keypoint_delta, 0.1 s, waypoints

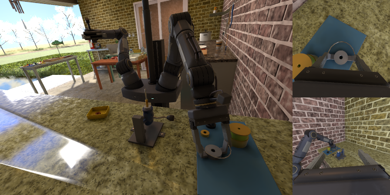R -308 -7 879, 47 9 -88, -88 -4 -48, 110. L 175 345 305, 7 86 -50, -99 -1 -14, 86. Base. Camera 385, -5 45 89, 99 11 0

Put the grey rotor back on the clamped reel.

R500500501499500499499499499 L500485500510500502490500498 B501501499
